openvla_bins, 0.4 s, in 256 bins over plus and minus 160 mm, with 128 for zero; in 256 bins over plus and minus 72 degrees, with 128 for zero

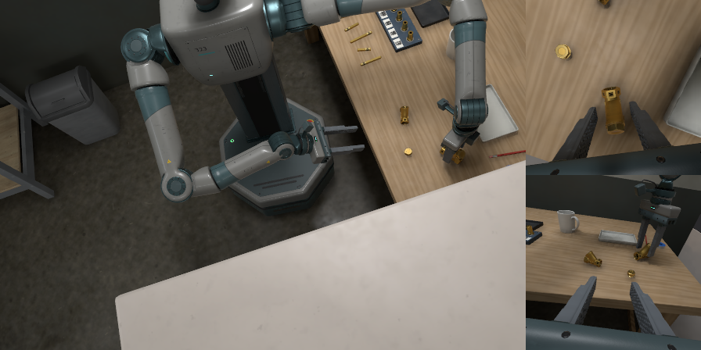R 303 -118 1469, 95 -11 29, 23 88 -41, 60. L 608 -75 1446, 20 37 91, 68 -72 14, 58. Camera 1446, -20 -37 -91

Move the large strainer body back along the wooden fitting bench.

128 128 128 128 128 128 120 116 106 75 128 128 128 116
